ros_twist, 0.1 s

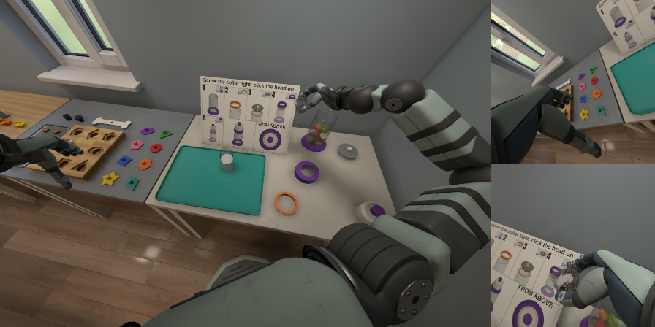R 533 -389 270, 47 45 -76, 84 -51 21, 38, tips 12 13 104, 20 64 105, 5 63 105, -8 36 47. L 462 278 300, 0 -1 -100, -100 0 0, 81, tips 13 10 103, 18 -89 104, 3 -89 105, -11 -90 102. Base. Head -20 54. Camera 122 -26 613, 55 -20 -81, -34 -94 0

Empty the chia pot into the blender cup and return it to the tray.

right_twist: {linear: {x: 0.019, y: -0.241, z: -0.011}, angular: {x: -0.13, y: 0.01, z: -0.10}}
right_gripper: {position: 0.023}
right_thumb: {thumb_x: 0.000, thumb_y: 0.000, thumb_z: 0.000}
right_index: {index_x: 0.000, index_y: 0.000, index_z: 0.000}
right_middle: {middle_x: 0.000, middle_y: 0.000, middle_z: 0.000}
right_ring: {ring_x: 0.000, ring_y: 0.000, ring_z: 0.000}
left_twist: {linear: {x: 0.000, y: 0.000, z: 0.000}, angular: {x: 0.00, y: 0.00, z: 0.00}}
left_gripper: {position: 0.081}
left_thumb: {thumb_x: 0.000, thumb_y: 0.000, thumb_z: 0.000}
left_index: {index_x: 0.000, index_y: 0.000, index_z: 0.000}
left_middle: {middle_x: 0.000, middle_y: 0.000, middle_z: 0.000}
left_ring: {ring_x: 0.000, ring_y: 0.000, ring_z: 0.000}
cmd_vel: {linear: {x: 0.000, y: 0.000}, angular: {z: 0.00}}
head: {pan: 0.00, tilt: 0.00}
